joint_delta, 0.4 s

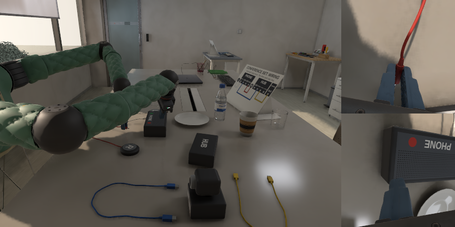R joints 91 19 -88 83 -72 75 -137, 824 137 120, -14 40 -91, -30 85 42, 0. L joints 106 50 -113 124 92 -76 48, 631 193 37, 0 0 -100, 39 92 0, 10. Torso joints 494. Base. Camera 858 -871 516, 1 93 -36, 100 0 1

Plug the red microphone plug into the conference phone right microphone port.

R473469490480475475504500 L485477502462492508622490 T512 B500500500
